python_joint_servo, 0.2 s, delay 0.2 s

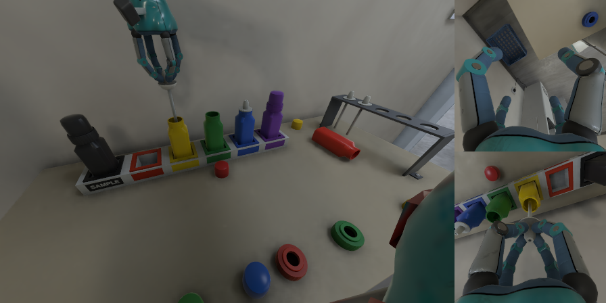R joints 80 40 -65 84 82 -94 48, 529 -157 264, 8 -3 -100, 98 18 7, 12, tips 0 -13 122, 12 0 122, 0 13 122, -14 0 122. L joints 95 89 -85 128 -73 83 -34, 349 327 326, -1 1 -100, 0 -100 -1, 100, tips 0 57 123, 57 0 123, 0 -57 123, -57 0 123. Torso joints 493. Base. Head -36 38. Camera 146 -51 339, 64 -46 -62, -59 -81 0
right.servo_j([1.397, 0.694, -1.129, 1.460, 1.426, -1.644, 0.839])
right.gripper.move(0.012)
right.move_thumb(0.000, -0.013, 0.122)
right.move_index(0.012, 0.000, 0.122)
right.move_middle(0.000, 0.013, 0.122)
right.move_ring(-0.014, 0.000, 0.122)
left.servo_j([1.662, 1.560, -1.478, 2.226, -1.279, 1.450, -0.594])
left.gripper.move(0.100)
left.move_thumb(0.000, 0.057, 0.123)
left.move_index(0.057, 0.000, 0.123)
left.move_middle(0.000, -0.057, 0.123)
left.move_ring(-0.057, 0.000, 0.123)
torso.move(0.493)
base.move(0.000, 0.000, 0.000)
head.move(-0.627, 0.664)

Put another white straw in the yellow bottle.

right.servo_j([1.294, 0.655, -1.174, 1.438, 1.333, -1.545, 0.832])
right.gripper.move(0.000)
right.move_thumb(0.001, -0.007, 0.119)
right.move_index(0.003, 0.000, 0.117)
right.move_middle(0.004, 0.004, 0.118)
right.move_ring(-0.004, 0.000, 0.117)
head.move(-0.626, 0.661)
